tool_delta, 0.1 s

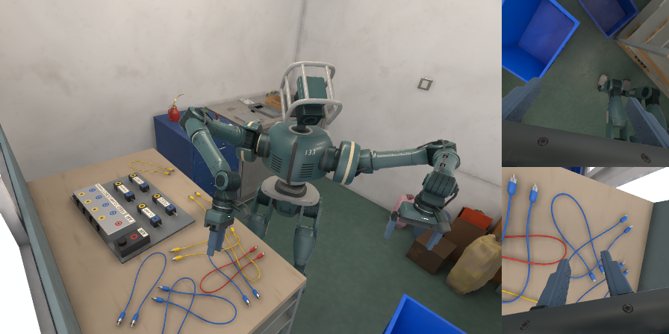R -56 635 549, -12 86 -49, -36 -50 -79, 40. L 534 575 577, 0 100 0, -95 0 30, 110. Base. Camera 817, 4 52 85, 100 -8 0

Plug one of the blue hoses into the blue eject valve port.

R457522541489503538500 L500500500500500500500 B500500500
